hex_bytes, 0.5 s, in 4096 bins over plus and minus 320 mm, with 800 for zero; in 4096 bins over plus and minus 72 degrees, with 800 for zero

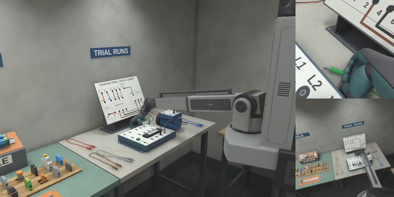R -95 673 1606, 2 95 -31, -91 15 40, 0, tips 17 42 103, 20 54 103, 7 36 86, -9 31 77, -18 32 69. Base. Camera 667, 0 26 97, 100 1 0

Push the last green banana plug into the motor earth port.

81B7F1793800800800FFF80180D7F98017FA7F98017F37E08027F97E380A7F87D7800800800
